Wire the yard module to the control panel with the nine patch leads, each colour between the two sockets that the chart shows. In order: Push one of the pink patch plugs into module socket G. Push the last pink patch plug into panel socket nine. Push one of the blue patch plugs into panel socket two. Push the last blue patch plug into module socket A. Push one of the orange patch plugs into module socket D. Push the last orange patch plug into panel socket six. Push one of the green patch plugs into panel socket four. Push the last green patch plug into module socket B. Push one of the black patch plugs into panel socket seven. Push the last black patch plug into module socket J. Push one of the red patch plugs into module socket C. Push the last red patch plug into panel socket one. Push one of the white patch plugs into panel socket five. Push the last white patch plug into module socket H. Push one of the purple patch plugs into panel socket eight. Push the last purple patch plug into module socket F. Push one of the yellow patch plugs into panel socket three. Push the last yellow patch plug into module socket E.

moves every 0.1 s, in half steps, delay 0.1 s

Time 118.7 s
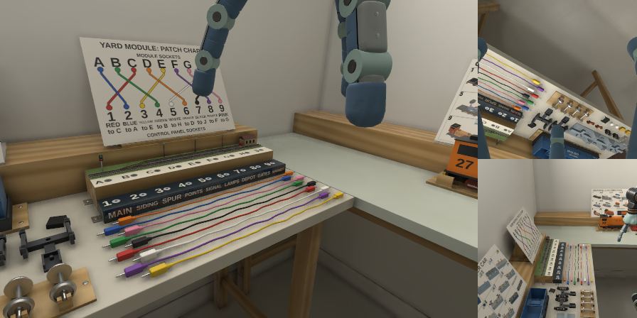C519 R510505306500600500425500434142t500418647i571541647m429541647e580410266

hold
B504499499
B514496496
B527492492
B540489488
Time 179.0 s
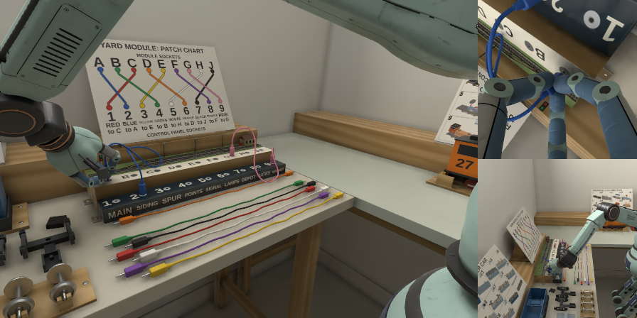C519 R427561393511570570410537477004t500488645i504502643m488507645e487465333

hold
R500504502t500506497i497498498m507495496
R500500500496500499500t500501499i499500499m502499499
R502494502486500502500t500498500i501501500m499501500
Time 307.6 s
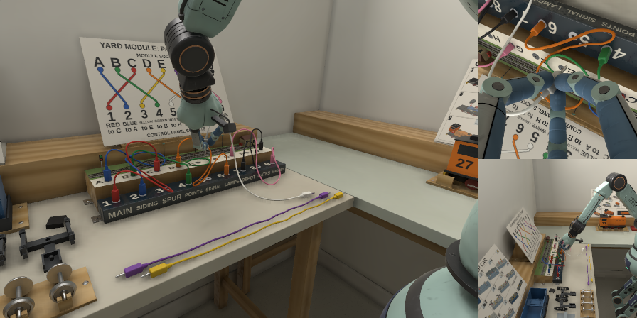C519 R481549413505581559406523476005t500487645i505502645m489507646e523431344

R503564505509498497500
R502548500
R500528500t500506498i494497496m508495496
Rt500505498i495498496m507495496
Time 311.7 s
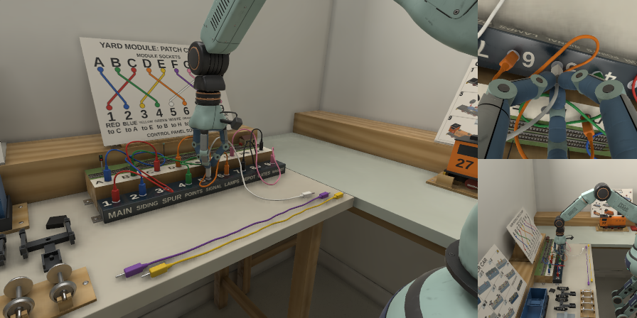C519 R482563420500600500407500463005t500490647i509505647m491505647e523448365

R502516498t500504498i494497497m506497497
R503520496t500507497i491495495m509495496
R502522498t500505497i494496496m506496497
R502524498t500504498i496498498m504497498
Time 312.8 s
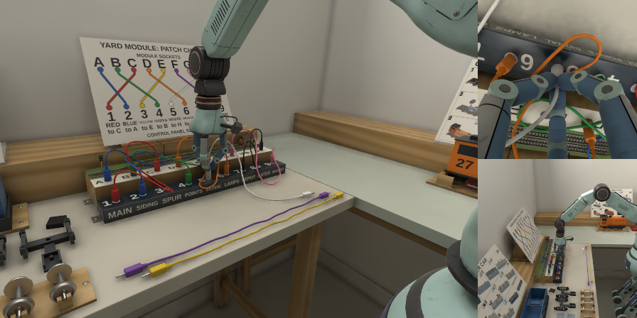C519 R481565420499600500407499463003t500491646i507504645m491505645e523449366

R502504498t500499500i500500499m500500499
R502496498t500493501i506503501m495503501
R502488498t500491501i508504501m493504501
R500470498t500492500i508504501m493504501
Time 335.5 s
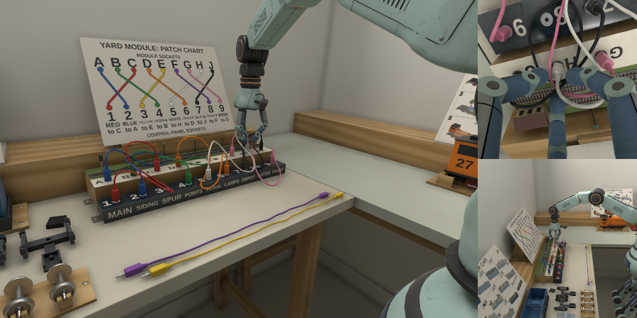C519 R508554457501600500401501513022t500481647i516509647m484509647e537460381

R516444478504488488500
R523444467504482484500
R528466460505478481500
R535490455504476476500
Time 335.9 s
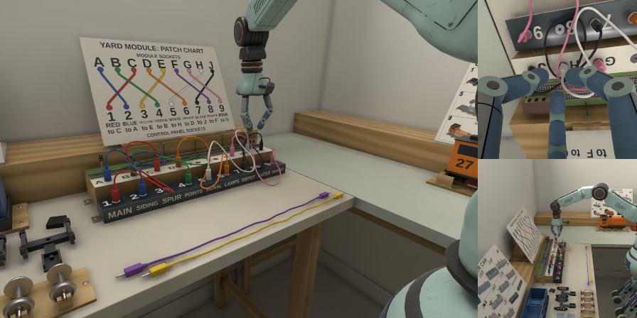C519 R512544452509600503400509502021t500481647i516509647m484509647e537452376

R541500446504474476500
R544504440506474477500
R546506436506474477500
R548508437504474476500
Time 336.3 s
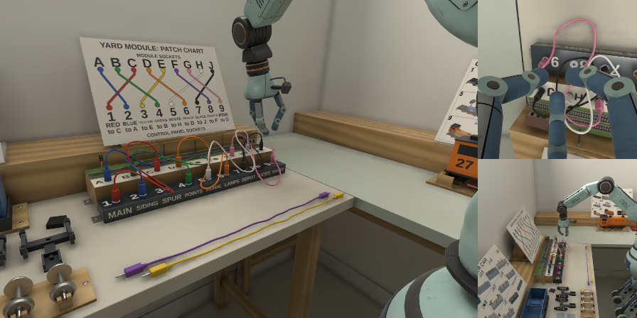C519 R523544438527596513406529481021t500481647i516509647m484509647e538438364

R550508435504474476500
R551510433506476477500
R549514433506476477500
R548520437506476477500
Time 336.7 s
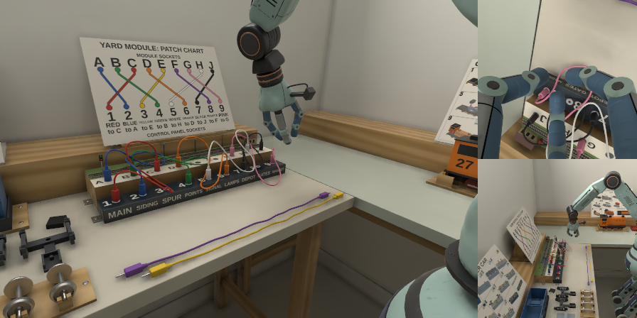C519 R534546426538590522416543467021t500481647i516509647m484509647e539431356

R548534441505478479500
R543548444503480480500
R538562451502482484500
R530566460502486488500
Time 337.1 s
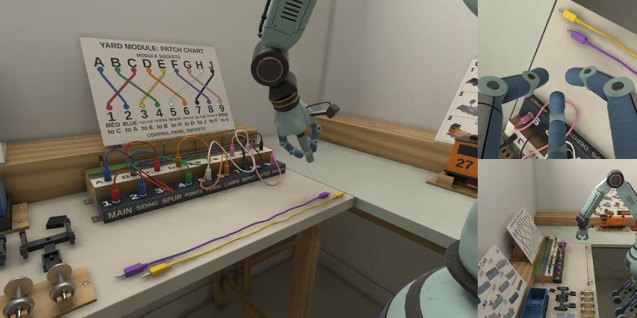C519 R544554413547582532430557456021t500481647i516509647m484509647e539428352

R523556469502490490500
R515540480501494492500
R507520491
hold
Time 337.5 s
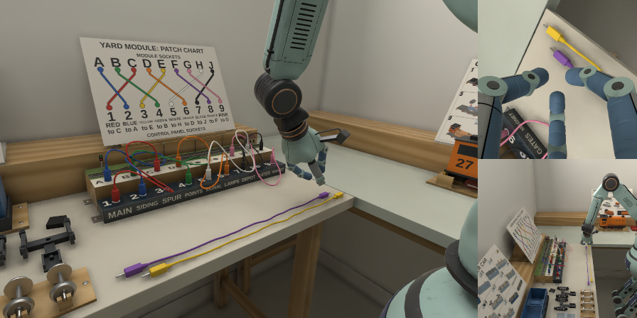C519 R549565407550579536437561452021t500481647i516509647m484509647e534434357

hold
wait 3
R500498502
hold
hold
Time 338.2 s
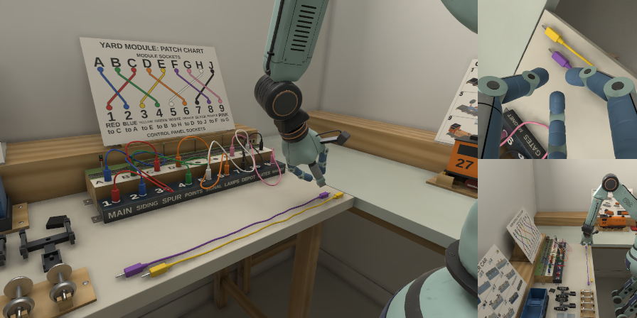C519 R549565408550579536437561452021t500481647i516509647m484509647e534434358

R511514508
R522526516
R529536523
R531538523502498500500
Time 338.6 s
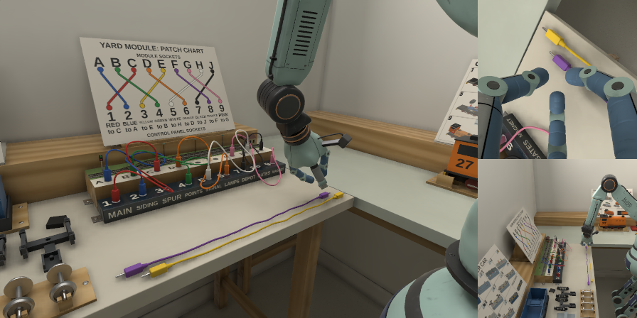C519 R551568409550579536437561452021t500481647i516509647m484509647e534436361

R524534516
R513526508
R505522505
R502522500
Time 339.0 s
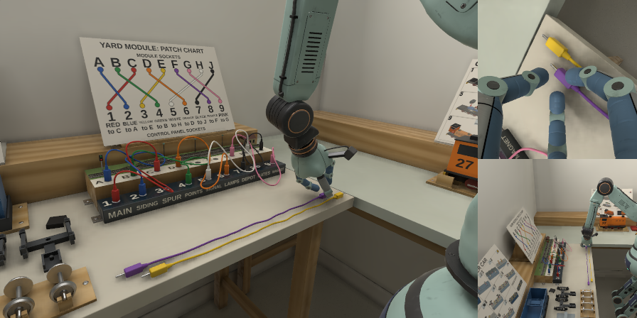C519 R556575413549579537437562452021t500481647i516509647m484509647e535442367

R500516500
R500510500t500505500i495497500m505497500
R500506500
R500506502t500505500i495499500m505499500
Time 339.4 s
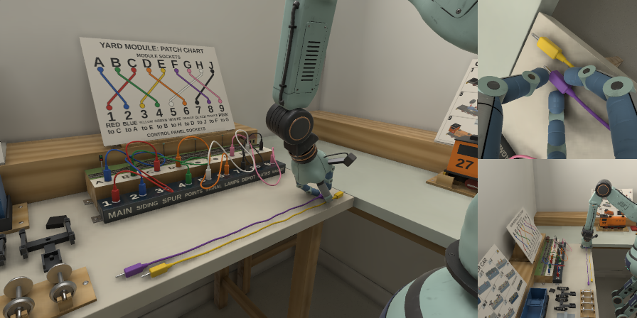C519 R556578413549579537437562452018t500482647i515507646m485507646e534445369

R500504502t500505500i499502500m501502500
Rt500505500i500503500
Rt500505500
Rt500503498i494500498m505499498
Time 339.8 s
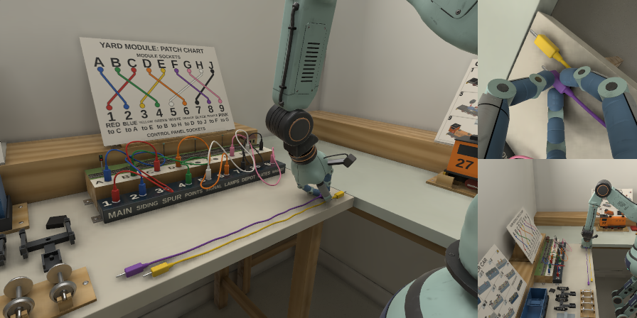C519 R556579413549579537437562452010t500489647i513505646m487505646e534445369

Rt500505497i491497497m509497497
hold
Rt500506497i490497496m509497496
R500490500t500507496i489497495m510496495
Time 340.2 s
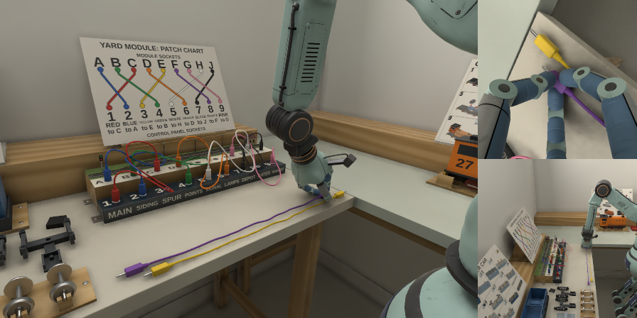C519 R556579413549579537437562452008t500489646i512504646m488504646e534445369

R500476502i488496494m511496494
R499466504500502502500t500505497i487495494m512495494
R497464504499502506500t500505498i486495493m513495493
R497462510496506514500
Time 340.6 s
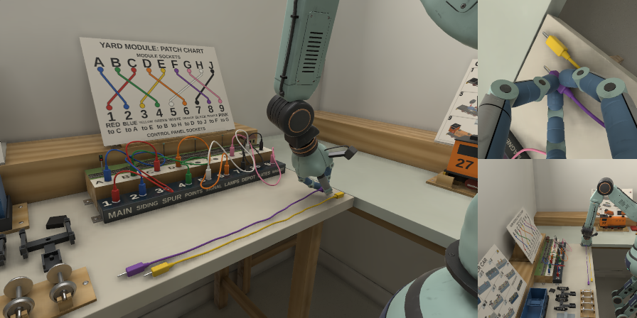C519 R556573414549579537436561453004t500494644i511504646m488504646e536442367

R496458516493512521500
R495450519491514529500
R494446523491514533500
R492444525493514533500
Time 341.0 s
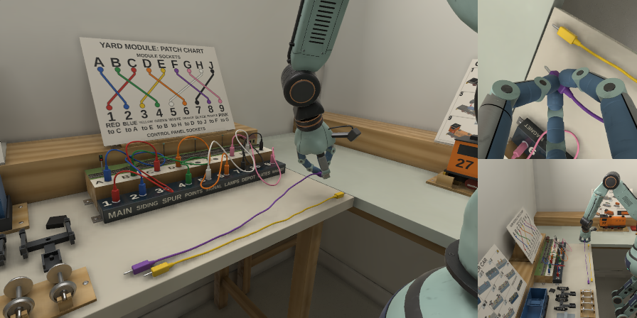C519 R554562417534590528421543457004t500494644i511504646m488504646e545430359

R492444525493514533500
R492444523491514533500
R493446521491514533500
R493456519492512527500
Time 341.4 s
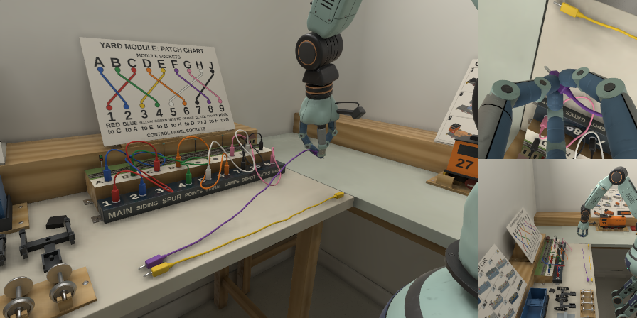C519 R552551422516597520410523463004t500494644i511504646m488504646e551426354

R496468514495508521500
R497480508496506514500
R497492504
hold
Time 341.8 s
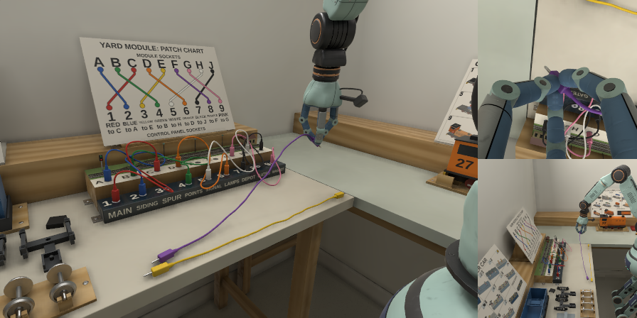C519 R551545424504599516406509468004t500494644i511504646m488504646e555423351

hold
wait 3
R500500498
hold
hold
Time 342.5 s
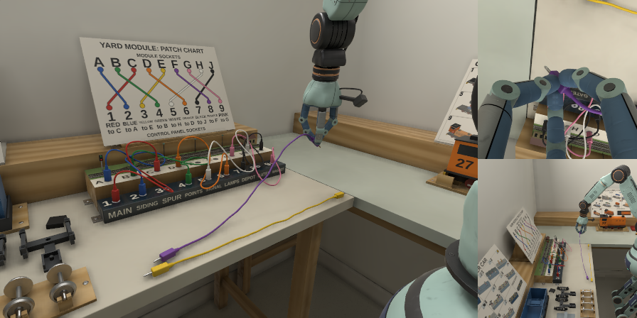C519 R551545424504599516406509468004t500494644i511504646m488504646e555424352

R491500507499502508500
R479500515495506517500
R470500524494512525500
R463500529493514531500
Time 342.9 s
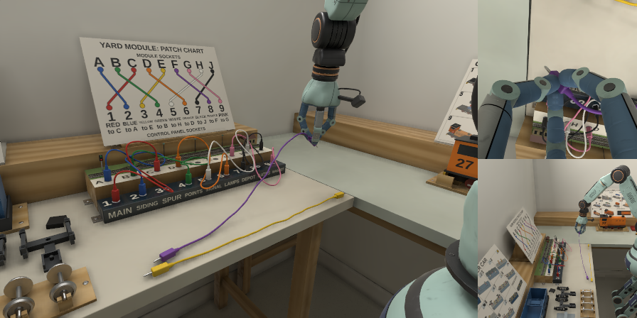C519 R548545426498599515405503470004t500494644i511504646m488504646e556424353

R461498530491514533500
R461498530491516535500
R459500530493516535500
R459500530493514535500
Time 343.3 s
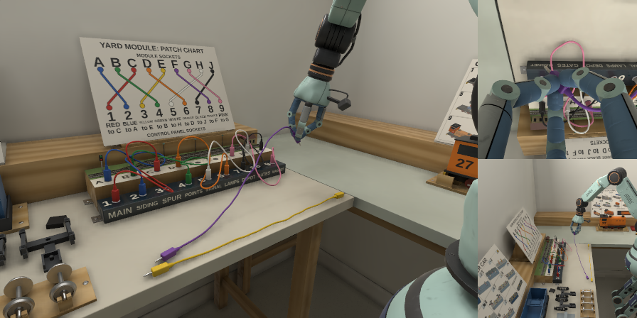C519 R539545432476597509404478482004t500494644i511504646m488504646e557428359

R457500530491514535500
R459502530491516535500
R463504529493516535500
R466506525493516535500
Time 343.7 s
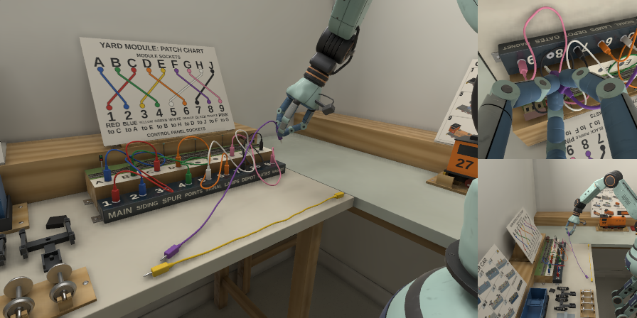C519 R529545438454588507411454495004t500494644i511504646m488504646e559434367

R466520523493514533500
R468540521493512529500
R479560515495510521500
R491572507496506514500
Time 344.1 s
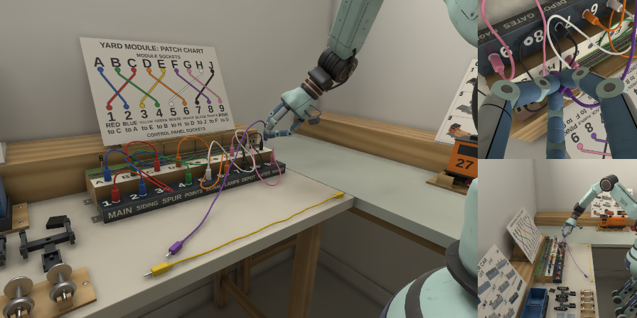C519 R521551444434574508426433508004t500494644i511504646m488504646e561445377

R498562502499504508500
R500546500
R500524500
R500508500
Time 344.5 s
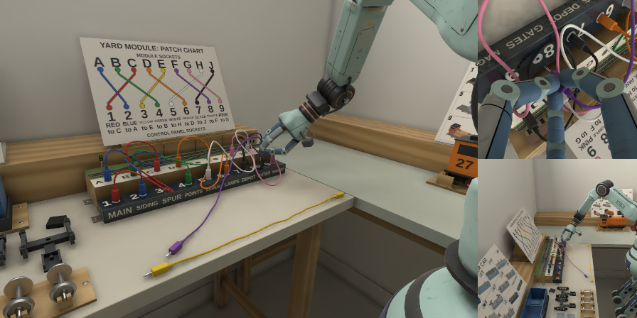C519 R520563445430571509430430511004t500494644i511504646m488504646e561452382

hold
hold
R500506500
R498512502
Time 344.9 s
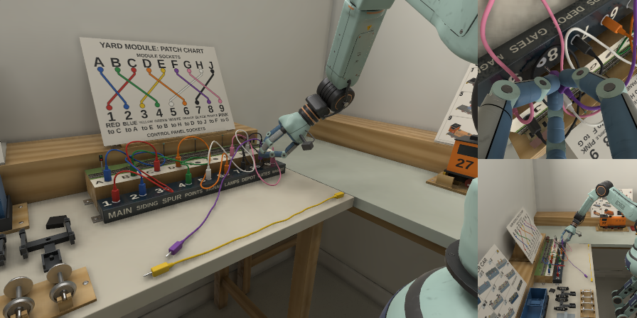C519 R520563445430571509430430511004t500494644i511504646m488504646e561453383

R498512502500500498500
R498508502
R495504503
R495504505
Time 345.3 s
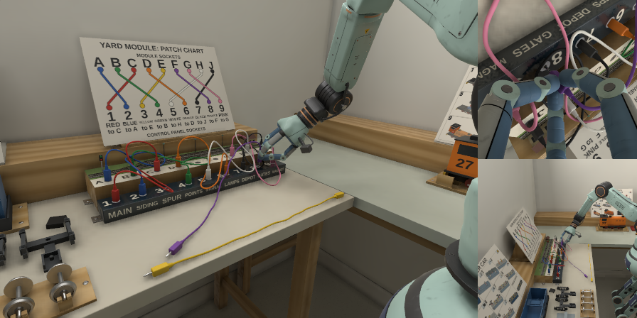C519 R519565445431572509429430511004t500494644i511504646m488504646e561454383

R497506504
R498506502
R498506500
R498508500
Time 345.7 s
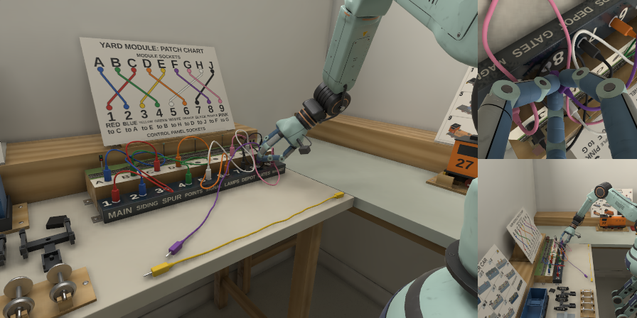C519 R519566446431572509429430511004t500494644i511504646m488504646e561455384

R500510500
R500512500
hold
Rm514494493
